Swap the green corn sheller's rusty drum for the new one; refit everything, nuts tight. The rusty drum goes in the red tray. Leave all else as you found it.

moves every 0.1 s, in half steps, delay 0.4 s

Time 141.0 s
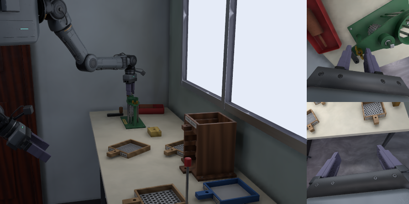C514 R408606511570567524534499406094e287540502 L459612775500600500456500410034e406552702

L530498517
L539498504
L543498489
L541500478
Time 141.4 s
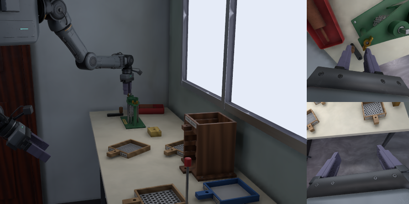C514 R408606511570567525534499406094e287540502 L457612781500600499456499410034e408548707

L531500471
L516502465
L498502466
L482502474
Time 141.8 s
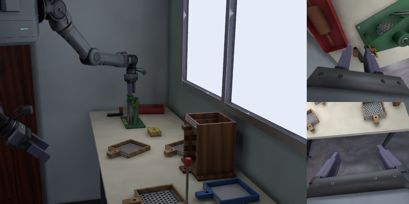C514 R408606512570567525534499406094e287540502 L465612781500600500456500410034e413544709

L469502485
L460502498
L456502510
L457502521
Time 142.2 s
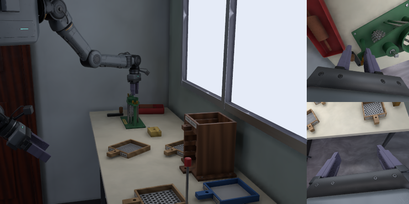C514 R408606512570567525534499406094e287540502 L467612775500600500456500410034e411549703

L470500530
L487500535
L504500532
L516498526e510472530
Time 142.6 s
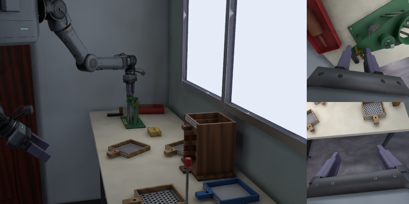C514 R408606511570567524534499406094e287540502 L459612775500600500456500410034e406552702

L530498517e516472526
L539498504e521476515
L544498490
L541500478
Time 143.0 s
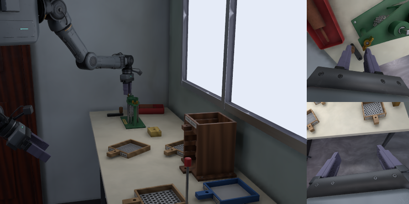C514 R408606511570567525534499406094e287540502 L457613781500600499456499410034e408547707

L532500469
L516502465
L496502468
L482502474
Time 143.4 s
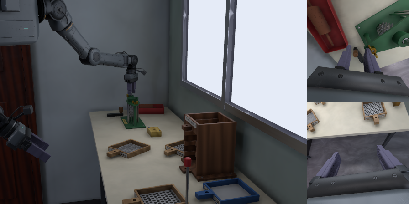C514 R408606511570567525534499406094e287540502 L465612781500600500456500410034e413544709

L469502485
L459502495
L456502510
L459502522
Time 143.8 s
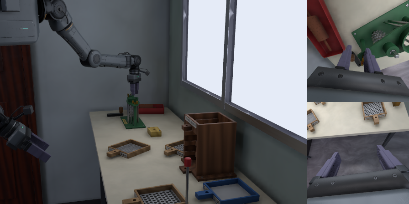C514 R408606512570567525534499406094e287540502 L467612775500600500456500410034e411549703

L479500515500492500466
L508500489500478500500
L519500477500476500500
L512500484500486500500
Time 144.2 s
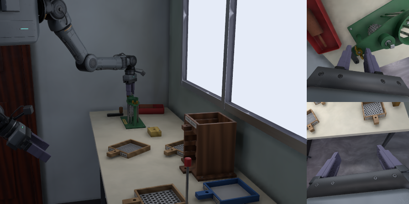C514 R408606511570567524534499406094e287540502 L459613775500600500456500410034e406552702

hold
hold
hold
hold
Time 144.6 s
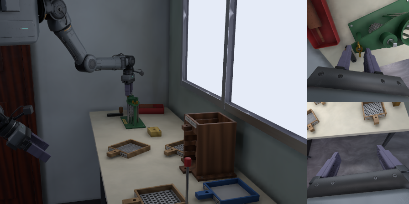C514 R408606511570567524534499406094e287540502 L460613773500600500469500405023e407553700

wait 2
L500500500500526500500
L500500500500570500500
L500500500500576500500
L500500500500542500500
